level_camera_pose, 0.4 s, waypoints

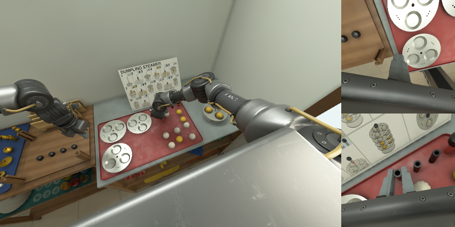R -74 691 552, -3 68 73, 100 0 3, 16. L -423 559 264, 0 100 0, 99 0 -14, 0. Base. Head -22 54. Camera 746, 0 81 58, 100 0 0
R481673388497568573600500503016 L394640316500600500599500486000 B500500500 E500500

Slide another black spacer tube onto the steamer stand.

R491656387497568573600501504009
